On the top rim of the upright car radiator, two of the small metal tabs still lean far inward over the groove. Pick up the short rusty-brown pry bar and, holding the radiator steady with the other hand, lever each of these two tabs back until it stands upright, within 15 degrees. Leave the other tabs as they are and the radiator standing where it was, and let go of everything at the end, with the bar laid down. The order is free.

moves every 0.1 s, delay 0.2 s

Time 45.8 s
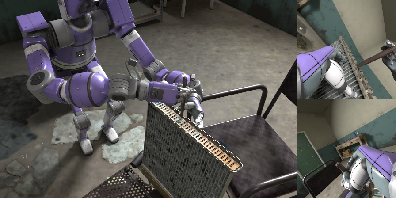C542 R530635415577536553563476426002t518534606i519555608m506545563r490543555e408641427 L526666409423490437437500577088t515503625i521401625m504399626r488400621e507692517

R500502495505501499500 Lm499501499
R504502500499500504500 Lt501500500
R507503505494500508500 Lt500501500
R509503508491500510500 Lt500502499
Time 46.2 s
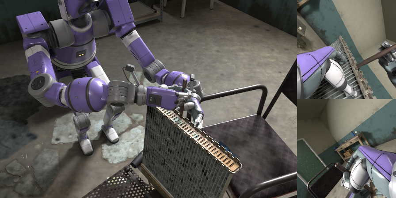C542 R530634413578529556562482423002t518534606i519555608m506545563r490543555e409644428 L526666409423489437437500577086t515502625i521401625m504400625r488400621e506692517

R510504510491499510500i506477478
R510506510491499509500 Lt501502499
R511507511492500509500 Lt501503499
R509507508494500508500 Lt501503500m500501501
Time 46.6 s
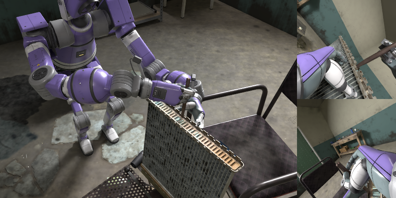C542 R532635415573544552564481425002t518534606i519555608m506545563r490543555e411637428 L527666409423489437437500578087t515503625i521401625m504400625r488400621e507691517

R507507506495500506500 Lt501504500
R505506504497500504500 Lt500503500
R504506503498500503500
hold
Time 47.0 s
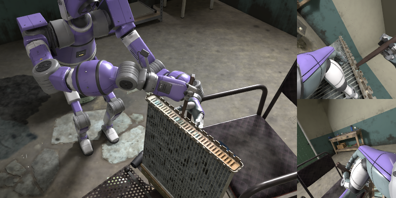C542 R535637417568556547566481427002t518534606i519555608m506545563r490543555e415631430 L527666409423490437436500577091t516506624i521401625m504400625r488400621e506692517

hold
hold
Lt499500500
hold
